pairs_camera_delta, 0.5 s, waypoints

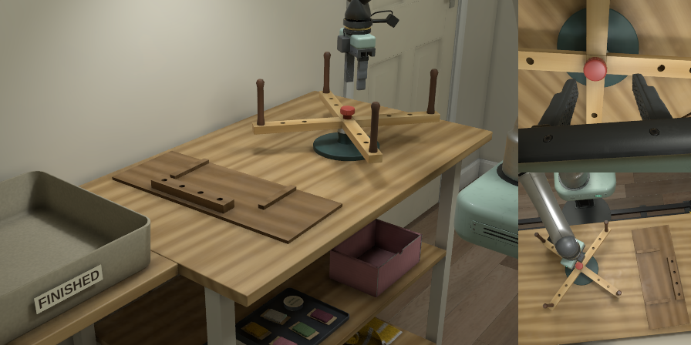R 235 -225 1716, 1 91 42, 29 39 -87, 59. Base. Camera 687, -2 -91 -41

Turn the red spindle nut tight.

position x=+29 y=-37 z=-46 rotation rx=-0.1 ry=+0.0 rz=-0.1 | base forward=+0 left=+0 turn_left=+0.0
